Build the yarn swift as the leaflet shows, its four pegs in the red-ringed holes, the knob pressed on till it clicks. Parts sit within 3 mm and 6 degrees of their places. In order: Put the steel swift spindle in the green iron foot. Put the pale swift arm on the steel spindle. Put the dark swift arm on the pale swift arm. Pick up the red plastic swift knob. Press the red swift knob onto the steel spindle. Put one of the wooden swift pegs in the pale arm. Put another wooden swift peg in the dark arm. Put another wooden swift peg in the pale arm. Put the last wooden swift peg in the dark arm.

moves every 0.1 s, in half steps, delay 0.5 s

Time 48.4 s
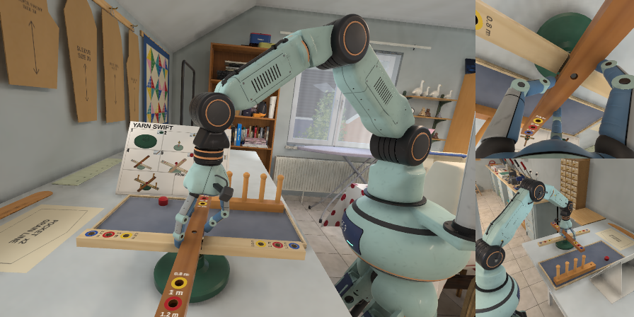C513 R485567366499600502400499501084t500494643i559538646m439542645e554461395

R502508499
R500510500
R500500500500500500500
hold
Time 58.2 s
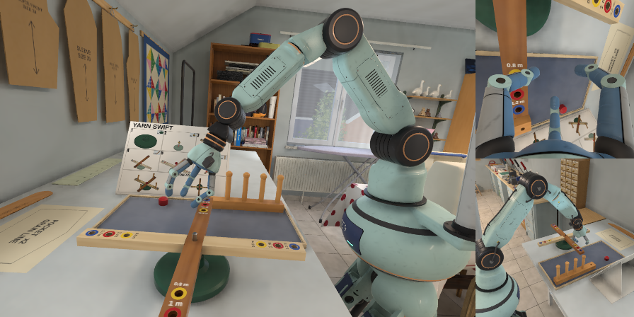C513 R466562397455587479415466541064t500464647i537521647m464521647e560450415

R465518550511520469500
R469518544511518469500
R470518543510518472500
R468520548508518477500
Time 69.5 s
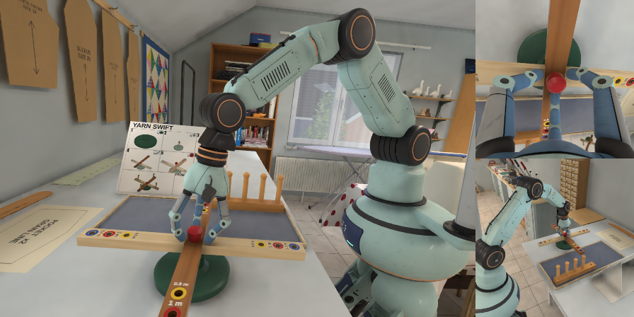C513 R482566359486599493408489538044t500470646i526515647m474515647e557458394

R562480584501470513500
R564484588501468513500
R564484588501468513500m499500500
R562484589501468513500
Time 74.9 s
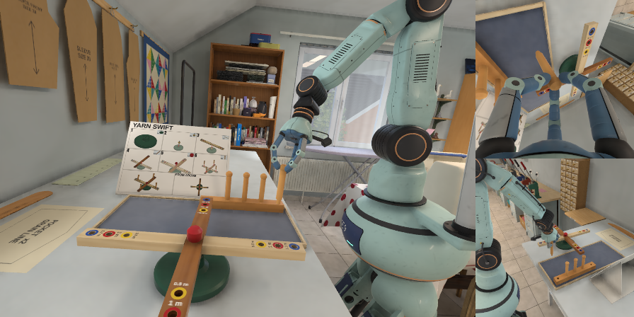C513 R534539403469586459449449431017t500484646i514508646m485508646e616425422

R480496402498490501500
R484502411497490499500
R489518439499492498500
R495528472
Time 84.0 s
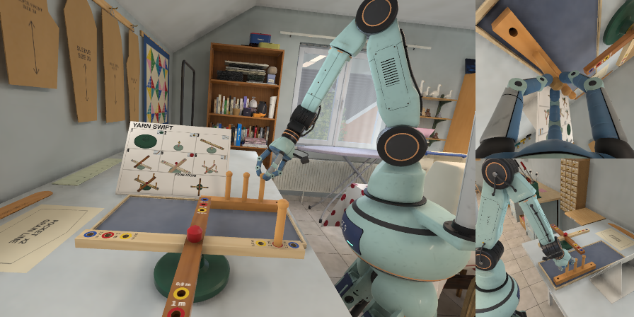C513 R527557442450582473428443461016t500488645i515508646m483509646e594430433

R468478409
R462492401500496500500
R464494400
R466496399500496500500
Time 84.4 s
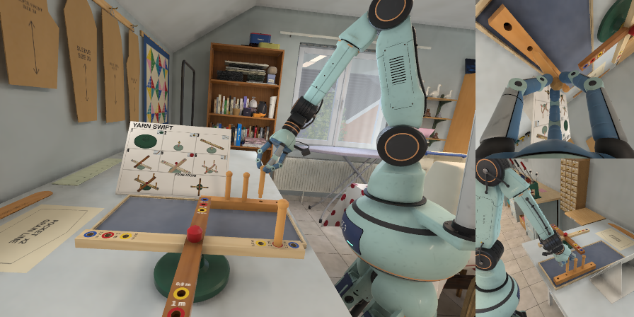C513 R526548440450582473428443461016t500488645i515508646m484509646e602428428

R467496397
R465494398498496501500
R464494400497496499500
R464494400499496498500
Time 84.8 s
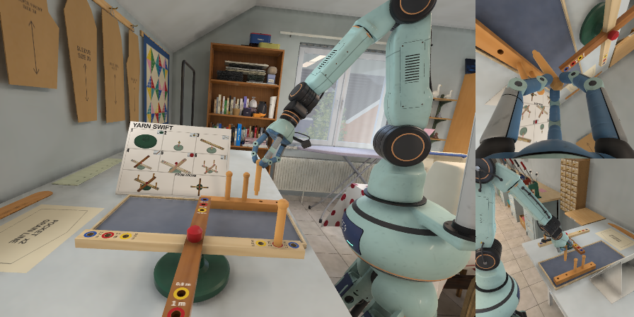C513 R520541421451583473428444459016t500488645i515508646m484509646e608426423

R464494396500496500500
R464494396500496500500
R465494398499496498500t500510495i481494490m518492490
R465494398497496499500
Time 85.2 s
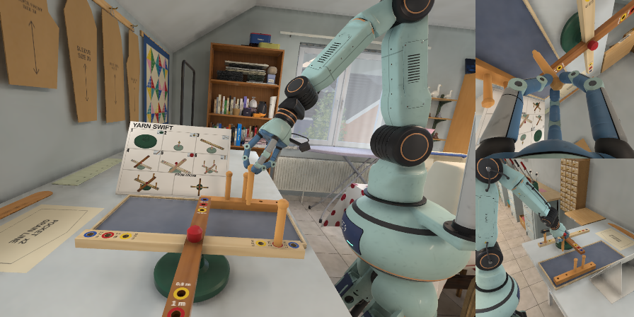C513 R512540399452583472429444457016t500488645i515508646m484509646e603427421

R465494398498496501500
R466494395500496500500
R467496397
R465496398499498498500
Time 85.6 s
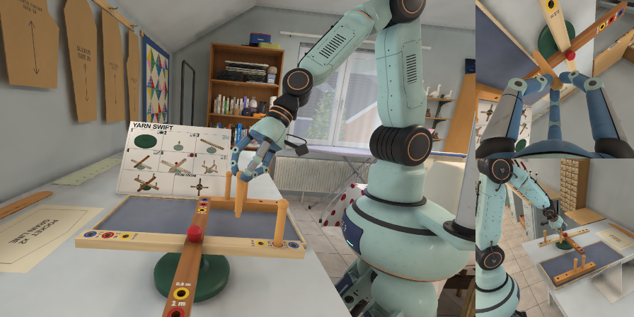C513 R504539378453584471430445455016t500488645i515508646m484509646e595429416

R466496399497496499500
R466496399498496501500
R466496399500496500500
R467498403500496500500
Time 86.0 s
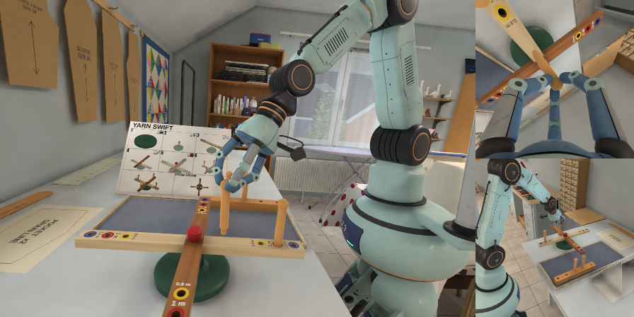C513 R496538356455584470431446453016t500488645i515509646m483509646e586434408

R469504413
R479518441498498501500
R491528473
R499520492
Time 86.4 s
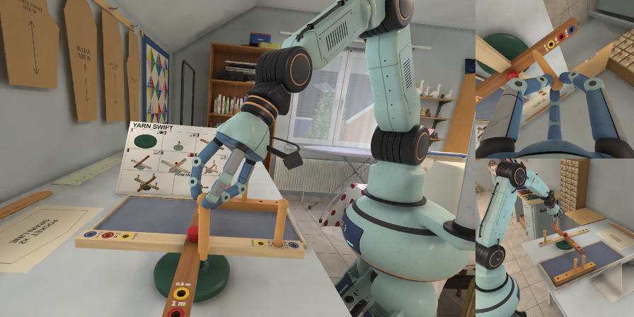C513 R488537333456584469431446451016t500488645i515509646m483509646e577441396

hold
R500502500t500509496m519493490
hold
R503502501
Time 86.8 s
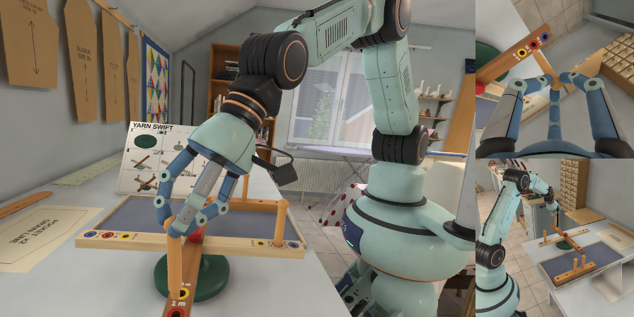C513 R482539316458585469432447450016t500488645i515509646m483509646e570450386

R513504505498500505500
R520506507497500508500
R517504504498500505500
hold
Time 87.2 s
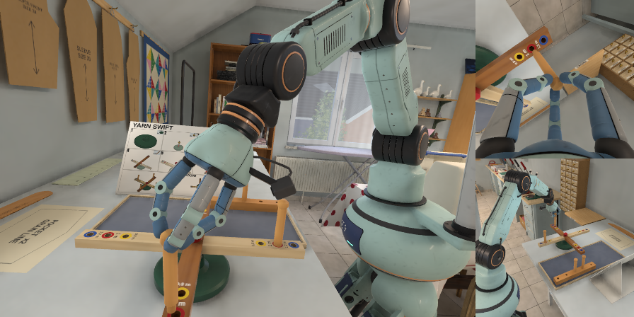C513 R481541314457585468432447450016t500488645i515509646m483510646e569452384

hold
hold
Ri480494490
R498504501502500499500
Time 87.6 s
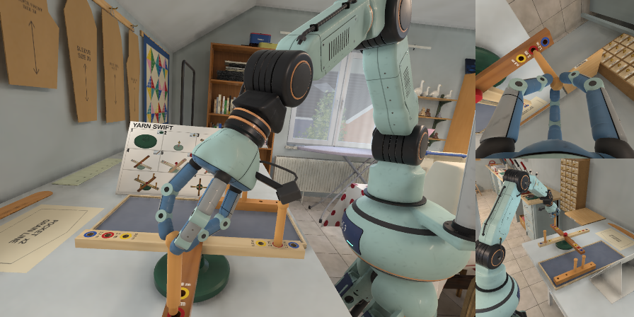C513 R484542315455583467434444451016t500488646i515509646m483510646e571450385

R498506501
R498506501
R498504501
R498504501
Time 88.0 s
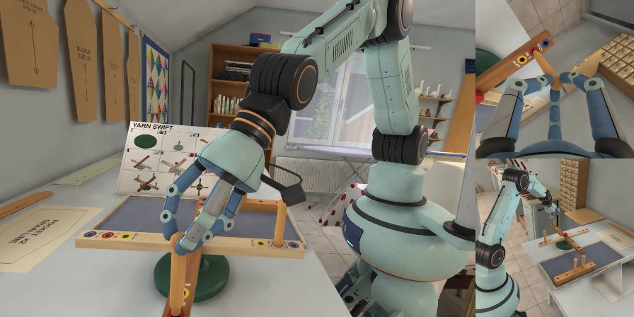C513 R484542315454582467434443451016t500488646i515509646m483510646e571449386

R498506501
R500508500
R500508500
R500508500
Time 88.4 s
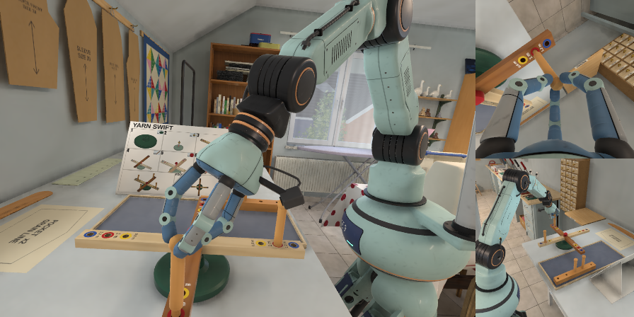C513 R484544315454583467434444450016t500488646i515509646m483510646e571450385

R500508500
R500508500t499508496i480494489m520493489
R500508500
R500506500
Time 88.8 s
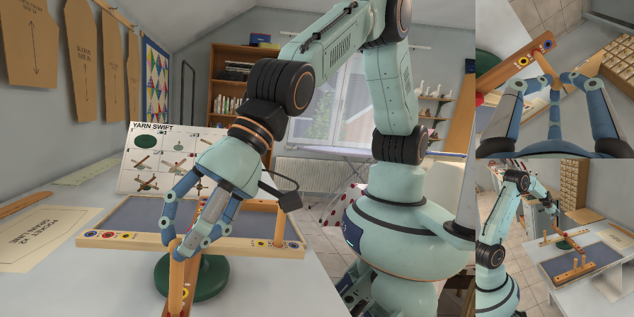C513 R484545315454583467434444450016t500488646i515509646m483510646e570450385

hold
hold
hold
Rt500505498i488496494m513496494
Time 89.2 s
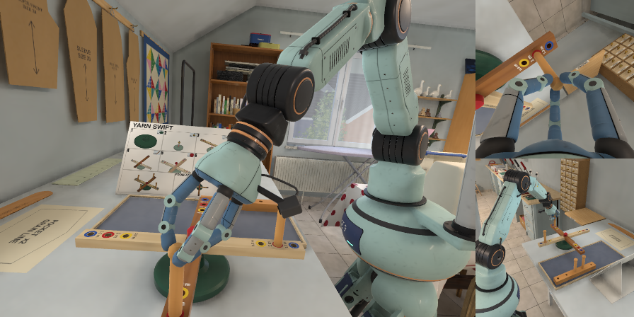C513 R484547315454583467434444450016t500488646i515509646m483510646e570451384

Rt500501499i498499499m502499499
Rt500498500i501501500m499501500
Rt500496500i503502500m497502500
Rt500489500i506504500m494504500
Rt500484501i512507500m488507500
Ri508504500m492504500
Rm497501500
hold
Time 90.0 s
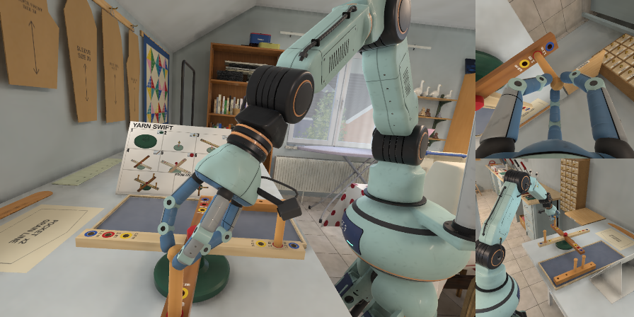C513 R484547315454583467434444450020t500486646i516510647m482511646e569451384

hold
hold
hold
R503492503
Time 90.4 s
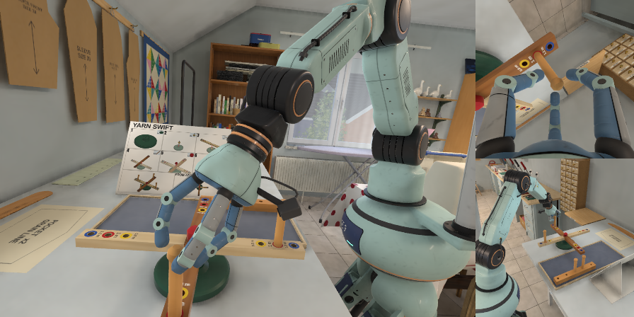C513 R484547315454583467434444450045t500471647i526515646m472516646e569451384

R509474507
R517454519
R524440542500502500500
R528446566500506500500
R528464586500508500500
R526484596500510500500
R523492599500512500500
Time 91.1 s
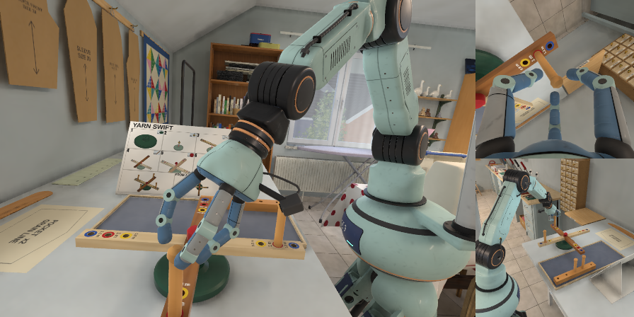C513 R485545316454583467434444450044t500470647i526515646m474515646e571450385

R523494601500512500500
R524492603500512500500
R522492604501512497500
R522494604501510497500
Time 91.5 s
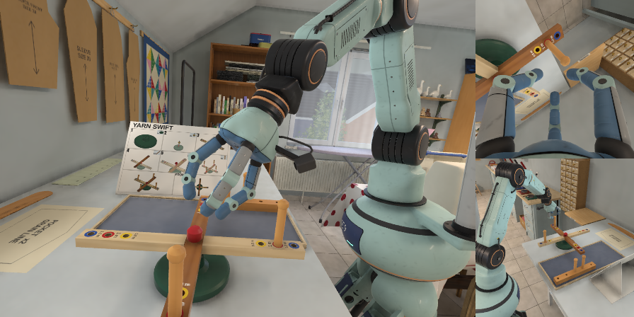C513 R491534329453582469432443453044t500470647i526515646m474515646e579440396

R523496601502510499500
R524498603500512500500
R522500602500512500500
R522504604502512499500
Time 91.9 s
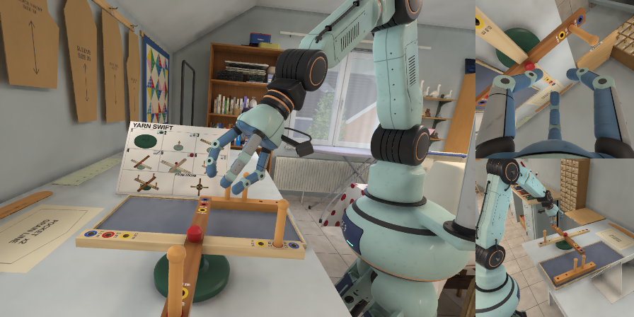C513 R496532351450582472429442459044t500470647i526515646m474515646e589433407

R522506602502512499500
R522508604500512500500
R522510604500512500500
R523512605502512499500
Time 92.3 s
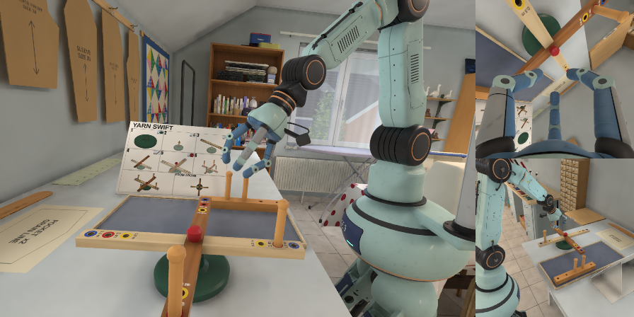C513 R502531373448582476426442465044t500470647i526515646m474515646e598428416

R523516605502512499500
R524516603503512501500
R525518605502512499500
R523516601500512500500
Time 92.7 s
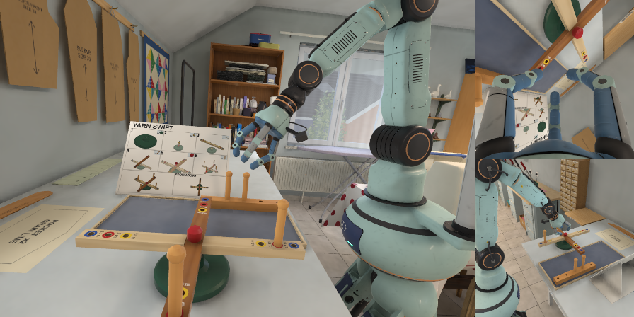C513 R507532395446582480423442472044t500470647i526515646m474515646e607426421

R519522596500510500500
R515540581502510499500
R508554560502508499500
R499550529
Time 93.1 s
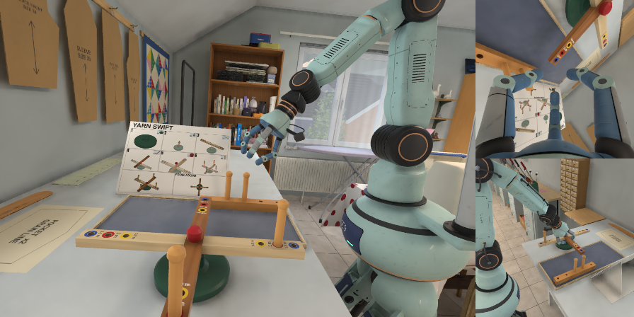C513 R512535417444581485421442479044t500470647i526515646m474515646e612425422

R495538509
R497520499
hold
hold
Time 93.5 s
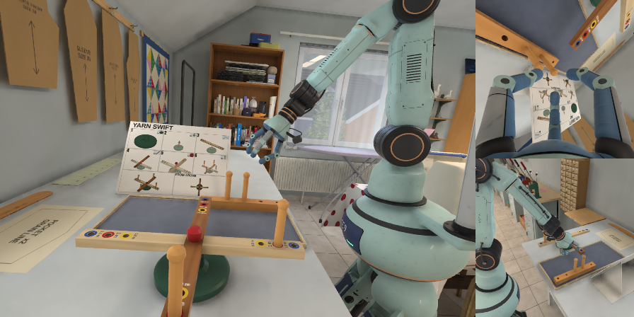C513 R517540438443581488420441485044t500470647i526515646m474515646e609426424

hold
R494514501t500505500i496498500m504498500
R488528498
R484534498t500505500i496498500
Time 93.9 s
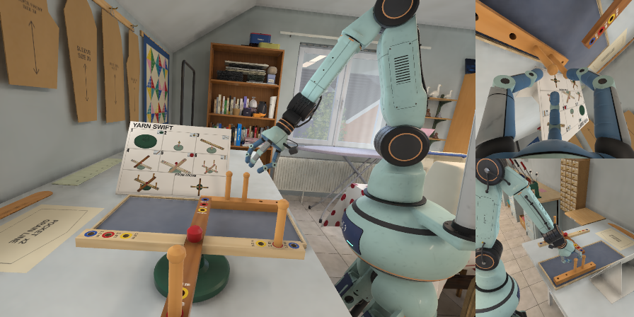C513 R517548442442581490420442486044t500470647i526515646m474515646e601428427

R481532497t500505500i496498500m504498500
R483526496t500505500i496498500m504498500
R486520497t500505500i496498500
Rt500505500i496497500m504498500
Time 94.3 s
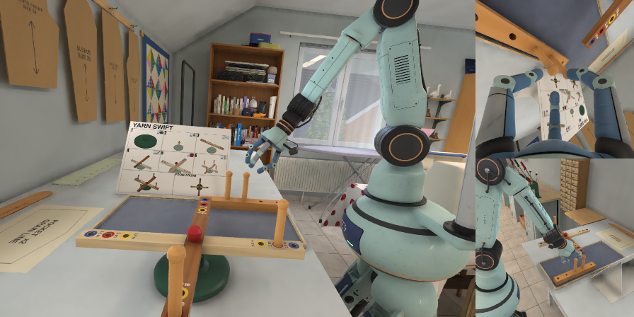C513 R516549441442581490420442486043t500471647i526515646m474515646e599428427

Rt500505500i496497500m504498500
Rt500505500i496497500m504498500
Rt500505500i496498500m504497500
R500502500500498500500t500503498i496498498m504497498
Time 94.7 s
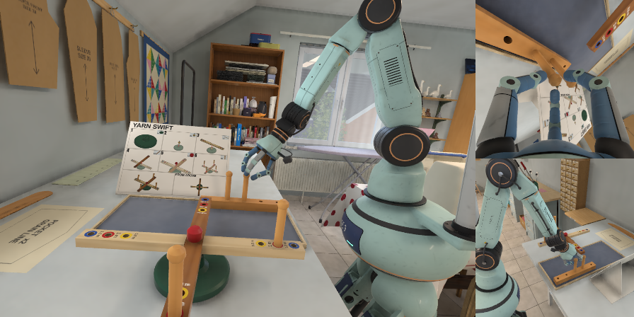C513 R513556441443581490420442486031t500478647i521512646m479512646e591431430

Rt500508496i489494494m510494495
R500500500500500500500t500512493i483490489m517491490
Rt500512494i482490489m517491490
hold
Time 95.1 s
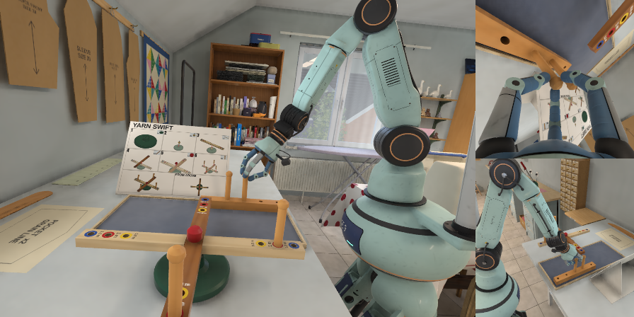C513 R512557441442581490420442486022t500483647i517510647m483511647e589432430

Rm517492491
R498496501
R498476501m517493491
R497452497
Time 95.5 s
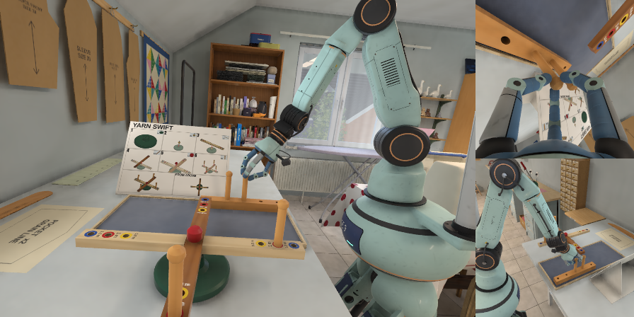C513 R512557441443581490420442485018t500486646i516509646m484509646e589432430

R484434483
R468430466500498500500
R448450444500496500500
R434476428500496500500
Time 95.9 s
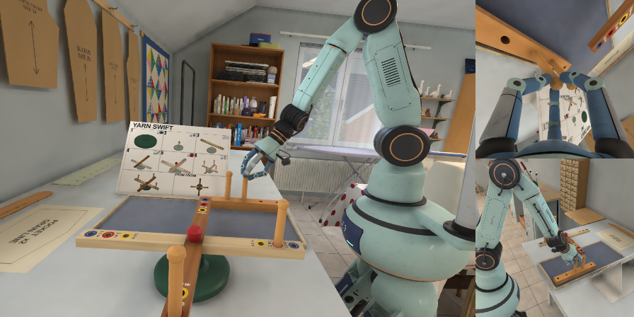C513 R512556441443581490420442486017t500486645i516509646m484509646e589432430

R429490419499496498500
R430492417499496498500
R431492419500496500500
R428492418500496500500t500510495i482492490m518494491
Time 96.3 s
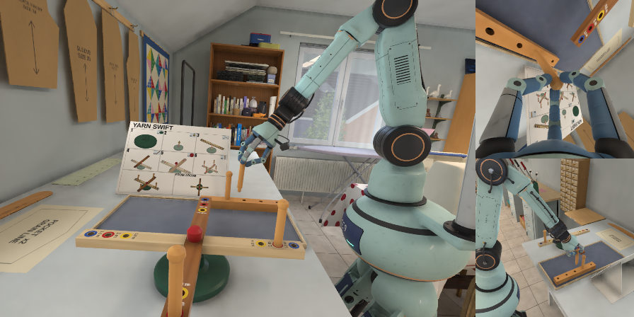C513 R507543436443581489420442485017t500487645i516509646m484509646e599428426

R428492418498496501500
R430492417498496501500
R430492417500496500500
R430494417499496498500
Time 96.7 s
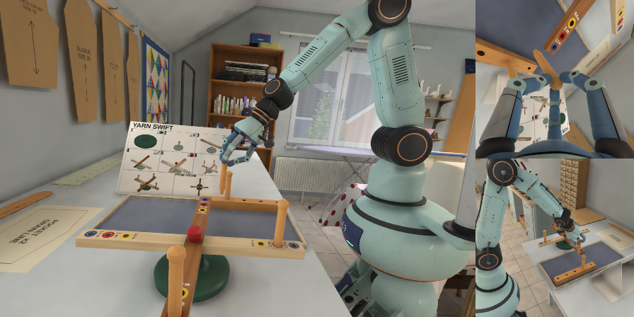C513 R492541419444582488420443482017t500487645i516509646m484509646e592430423

R428494418499496498500
R428494418500496500500
R431496421500496500500
R431496421498496501500
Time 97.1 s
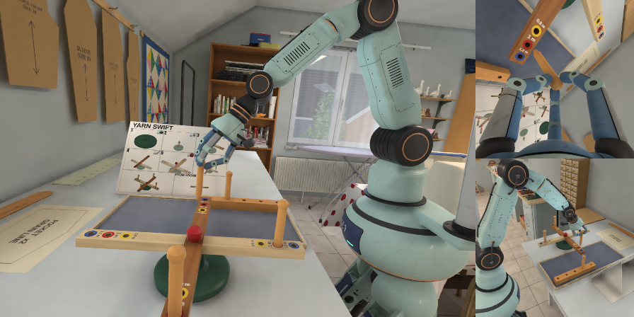C513 R476540401445582486420443480017t500487645i516509646m484509646e581435419

R431494419498496501500
R431494419500496500500
R432498422500496500500t500509495i481493490m519494490
R437504429498496501500
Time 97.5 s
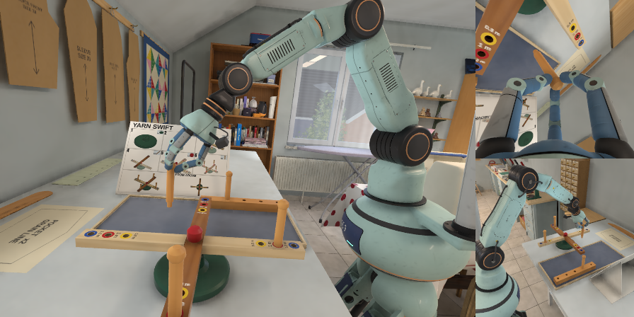C513 R460538384447583485420445477017t500487645i516509646m484509646e569443412

R458516453499496503500
R480528478
R495520493
hold
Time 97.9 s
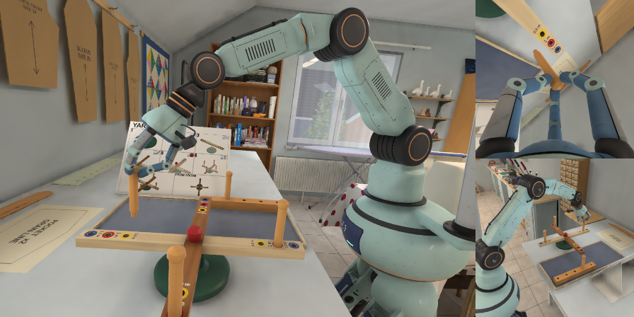C513 R445537367448584484420446475017t500487645i516509646m484509646e557455403

hold
hold
R507500501501500502500t500508496m519494490
R513502501502500504500
